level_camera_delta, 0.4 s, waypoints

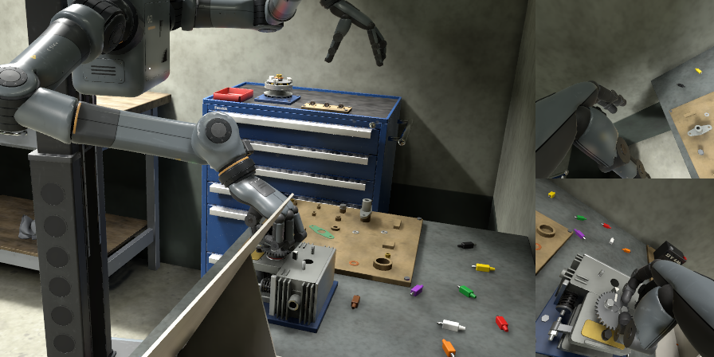R 32 435 910, 6 100 0, 86 -5 -51, 4, tips 17 32 108, 25 60 109, 6 44 74, -13 40 66. L 212 160 1392, 0 100 0, -100 0 9, 96, tips 17 13 122, 29 -106 123, 6 -107 125, -18 -107 121. Base. Camera 522, 1 32 95, 100 -4 0

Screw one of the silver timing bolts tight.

R499501500500500500496t500503500i500494500m500500500r500500500 L499500500 B500500500
